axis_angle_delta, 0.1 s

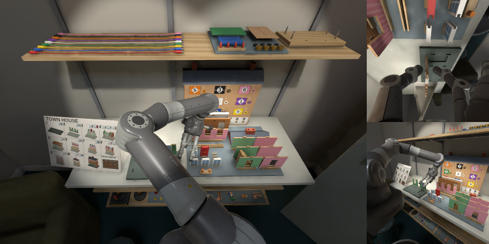R 598 -52 146, 5 39 -92, -96 28 7, 23, tips 0 -24 176, 30 124 157, 0 22 178, -30 124 157. Base. Camera 18 133 890, 68 -21 -70, -30 -96 0

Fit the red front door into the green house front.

position: -1.5 -4.7 -0.8; rotation: 0.95 -0.29 -0.10 5.0; gripper: 2.4; thumb: 0.0 0.0 0.0; index: 0.0 0.0 0.0; middle: 0.0 0.0 0.0; ring: 0.0 0.0 -0.1
base: 0.0 0.0 0.0
